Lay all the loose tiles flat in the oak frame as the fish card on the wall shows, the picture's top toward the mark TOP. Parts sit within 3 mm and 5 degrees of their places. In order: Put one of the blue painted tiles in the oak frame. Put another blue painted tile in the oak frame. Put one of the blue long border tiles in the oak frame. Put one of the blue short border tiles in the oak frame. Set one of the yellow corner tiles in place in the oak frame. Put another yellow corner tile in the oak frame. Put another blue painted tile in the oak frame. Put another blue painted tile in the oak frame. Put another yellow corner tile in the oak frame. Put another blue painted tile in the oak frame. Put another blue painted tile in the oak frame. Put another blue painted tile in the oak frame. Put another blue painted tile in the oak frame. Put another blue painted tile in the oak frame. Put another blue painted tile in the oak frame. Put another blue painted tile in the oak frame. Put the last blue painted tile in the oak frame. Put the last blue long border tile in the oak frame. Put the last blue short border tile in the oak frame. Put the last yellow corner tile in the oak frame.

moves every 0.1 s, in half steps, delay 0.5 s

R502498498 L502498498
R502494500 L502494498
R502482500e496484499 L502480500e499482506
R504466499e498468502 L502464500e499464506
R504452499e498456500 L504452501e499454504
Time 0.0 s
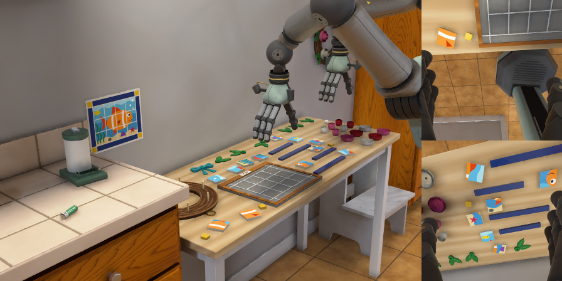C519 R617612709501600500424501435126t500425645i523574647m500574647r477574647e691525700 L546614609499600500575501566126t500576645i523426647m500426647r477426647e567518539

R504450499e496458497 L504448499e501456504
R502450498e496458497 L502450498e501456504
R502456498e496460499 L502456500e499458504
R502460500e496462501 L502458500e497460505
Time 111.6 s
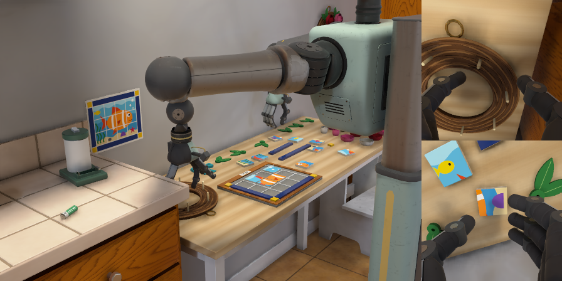C519 R568657762501600500414501449038t500471645i523527646m500527646r477527647e614557708 L474649583500600501433501426060t500539645i523399631m500462647r477398629e475554514

hold
hold
hold
Rt500503500i500497500m500497500r500496500
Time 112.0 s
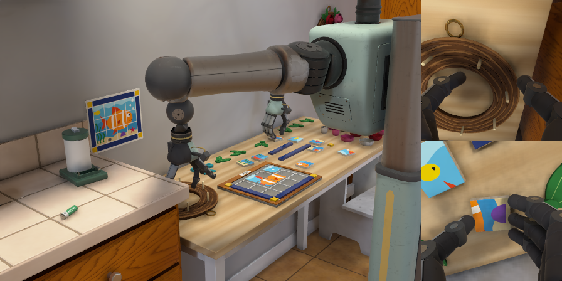C519 R567667762500600499414499449038t500471645i523527646m500527646r477527647e610565707 L474649583500600501433501426060t500539645i523399631m500462647r477398629e475554513

R503500496t500505500i500495500m500495500r500495500
Rr500495500
Rt500505500i500496500m500495500r500495500
Rt500505500i500496500m500495500r500495500
Rt500505500i500496500m500495500r500495500
Rt500499500i500496500m500495500r500495500
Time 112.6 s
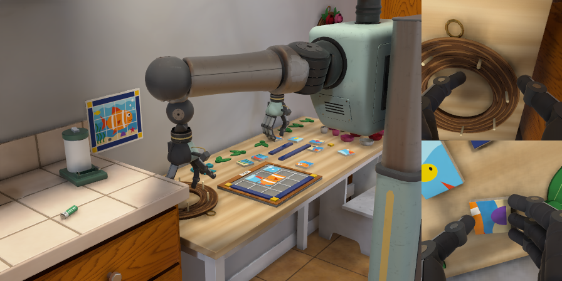C519 R567668762500600500414500449038t500471645i523527646m500527646r477527647e610566706 L474649583500600501433501426060t500539645i523399631m500462647r477398629e475554513

Rt500499500i500496500m500495500r500495500
Rt500499500i500502500m500503500r500504500
Rt500496500i500507500m500508500r500508500
R502500498t500494500i500510500m500511500r500511500
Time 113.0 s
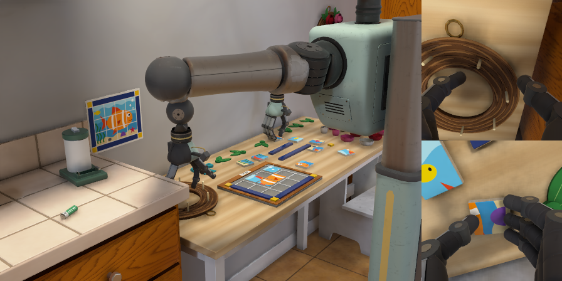C519 R567668762500600500414500449028t500476645i523522646m500522646r477521647e610566706 L474649583500600501433501426060t500539645i523399631m500462647r477398629e475554513

hold
R500502498m500506500r500506500
R500504500i500503500r500504500
R500504500i500503501m500503501
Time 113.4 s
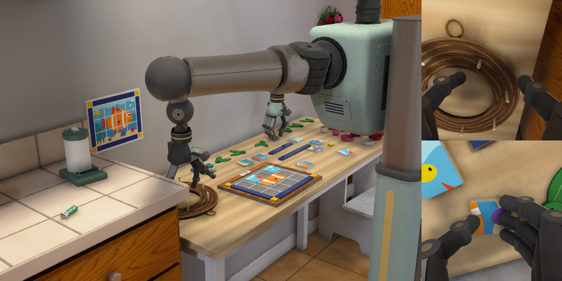C519 R567668762500600500414500449022t500477645i523518646m500516646r477516647e610566706 L474649583500600501433501426060t500539645i523399631m500462647r477398629e475554514

R500504500
R500502500i500501501r500499500
Rm500499500r500499500
hold
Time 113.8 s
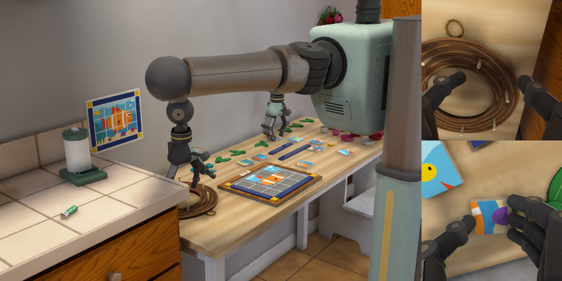C519 R567668762500600500414500449036t500472645i523526646m500526646r477526646e609567706 L474649583500600501433501426060t500539645i523399631m500462647r477398629e475554514

R502504498
Ri500499500e495502497
hold
Rm500499499
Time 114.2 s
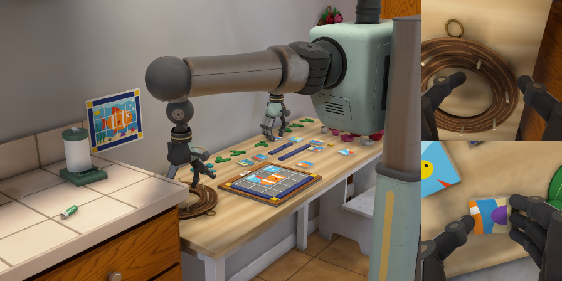C519 R567669762500600500414500449040t500471645i523529647m500529647r477528646e607568705 L474649583500600501433501426060t500539645i523399631m500462647r477398629e475554514

Rm500498499
hold
Rt500502500m500499500
Rt500505500m500501500
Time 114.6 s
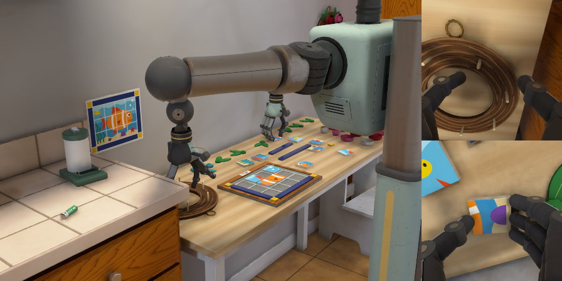C519 R566669763500600500414500449040t500470645i523528647m500528647r477528646e607568705 L474649583500600501433501426060t500539645i523399631m500462647r477398629e475554514

hold
Rt500505500
R503502496t500506500
hold
Rt500506499
Rt500507499
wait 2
Rt500507499
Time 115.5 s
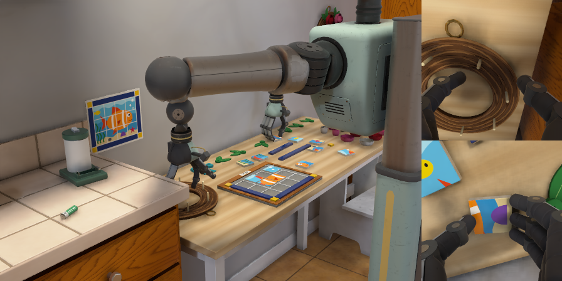C519 R567669763500600500414500450039t500472646i523529647m500529646r477528647e607568705 L474649583500600501433501426060t500539645i523399631m500462647r477398629e475554514

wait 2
Rt500505500
Rt500505500
Rt500501500
Rt500505498i500496499m500498500r500497499
Rt500509496i500493498m500495499r500495499
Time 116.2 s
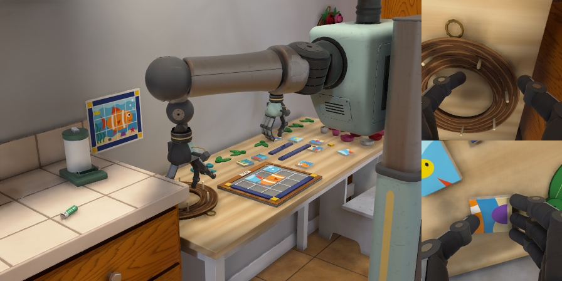C519 R567669763500600500414500450035t500477645i523529647m500529646r477528647e607567705 L474649583500600501433501426060t500539645i523399631m500462647r477398629e475554514

Rt500513495i500492498m500494499r500493499
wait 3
R503494496
R503482495
R502464490500498500500
R505452477500492500500
R502454449500480500500e555462522
R502462423500466500500
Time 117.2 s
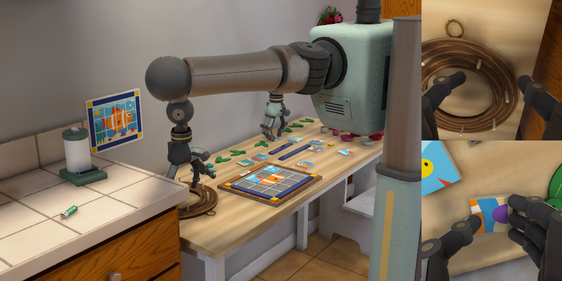C519 R567669763500600500414500449030t500479645i523527646m500527646r477527647e607567705 L474649583500600501433501426060t500539645i523399631m500462647r477398629e475554514

R500478400500454500500
R497492379500446500500
R497500367498444500500
R496500364498442500500
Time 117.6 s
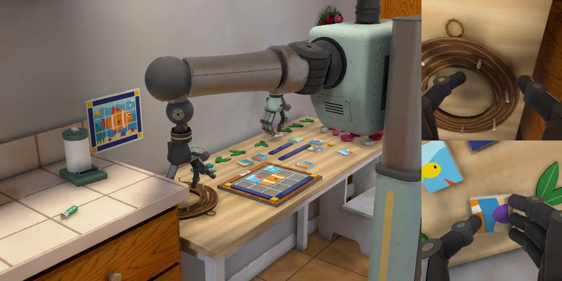C519 R566661759500600500416500445030t500479645i523527646m500527646r477527647e612561708 L474649583500600501433501426060t500539645i523399631m500462647r477398629e475554513

R496500360498438500500e500484498
R496500360498438498500 Le498492508
R498498361500438500500
R498498365500440500500
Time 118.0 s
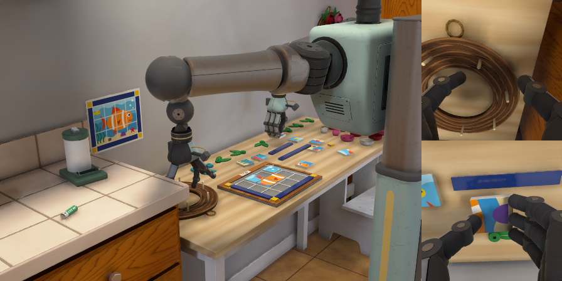C519 R566657737500600500440500420030t500479645i523527646m500527646r477527647e627554712 L474649583500600501433501426060t500539645i523399631m500462647r477398629e475554513

R498502363498440500500
R496500360498438500500
R498500363498440500500
R498500363500440500500
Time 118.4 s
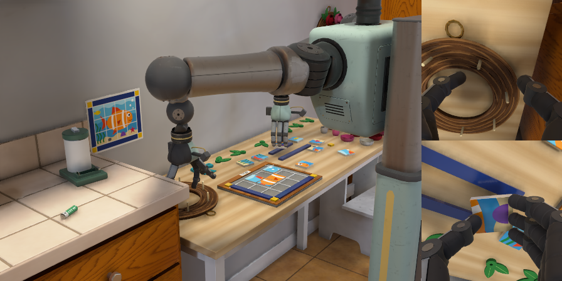C519 R564657707500600500482500402030t500479645i523527646m500527646r477527647e629550712 L474649583500600501433501426060t500539645i523399631m500462647r477398629e475554514

R497500369500440500500
R498502375498444500500e407506454
R500512394498454500500e418512454
R502520423500466500500e438520463
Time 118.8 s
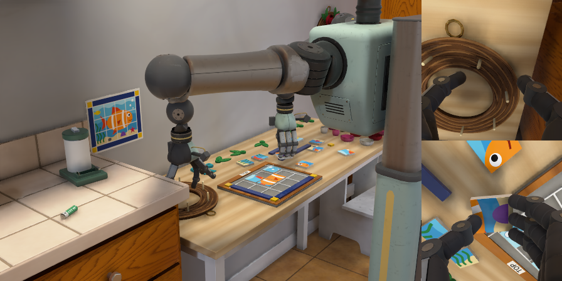C519 R563657677500600500528500404030t500479645i523527646m500527646r477527647e621550710 L474649583500600501433501426060t500539645i523399631m500462647r477398629e475553514

R502522453500478500500e459520473
R502518480498490500500
R501510494
hold
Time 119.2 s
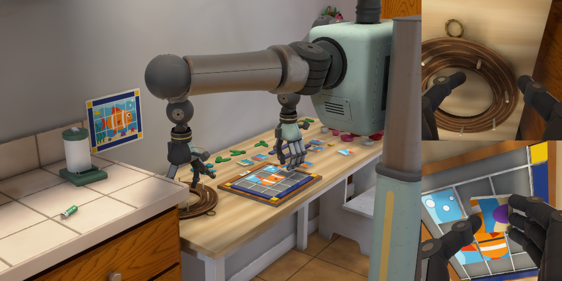C519 R562658650500600500565500424030t500479645i523527646m500527646r477527647e602551703 L474649583500600501433501426060t500539645i523399631m500462647r477398629e475553514

hold
hold
hold
R502498502
